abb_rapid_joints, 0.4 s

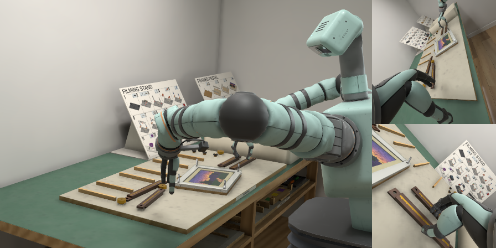R joints 80 93 -84 114 70 -49 73, 533 -355 52, 0 0 -100, 100 0 0, 31, tips 13 17 105, 18 61 105, 3 61 105. L joints 95 105 -90 123 124 -45 -9, 452 293 131, 0 0 -100, -64 77 0, 72, tips 12 3 105, 18 -82 106, 3 -82 105. Torso joints 175. Base. Camera -218 1398 560, 48 -85 -20, -86 -50 4
T_ROB_R: MoveAbsJ [79.5,92.8,-83.8,114.2,69.9,-49.1,73.1], vmax, fine, tool0;
T_ROB_R: g_MoveTo 31.1;
T_ROB_R: Set_thumb [12.9,17.4,104.6];
T_ROB_R: Set_index [17.8,60.8,105.4];
T_ROB_R: Set_middle [3.4,61.4,105.1];
T_ROB_L: MoveAbsJ [95.3,104.7,-89.6,123.0,124.2,-45.2,-8.5], vmax, fine, tool0;
T_ROB_L: g_MoveTo 72.2;
T_ROB_L: Set_thumb [12.4,3.0,104.7];
T_ROB_L: Set_index [18.3,-81.9,105.8];
T_ROB_L: Set_middle [3.4,-81.8,105.3];
Set_torso [175.0];
Set_base [0.0,0.0,0.0];

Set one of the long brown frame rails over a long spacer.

T_ROB_R: MoveAbsJ [79.4,92.8,-83.8,113.9,70.0,-48.7,72.7], vmax, fine, tool0;
T_ROB_R: g_MoveTo 30.4;
T_ROB_R: Set_thumb [12.7,17.7,104.6];
T_ROB_R: Set_index [17.8,60.9,105.4];
T_ROB_R: Set_middle [3.4,61.5,105.0];
T_ROB_L: MoveAbsJ [95.3,104.4,-89.5,123.1,123.8,-45.1,-8.0], vmax, fine, tool0;
T_ROB_L: g_MoveTo 71.7;
T_ROB_L: Set_middle [3.4,-81.9,105.8];
Set_base [0.1,-0.1,0.0];
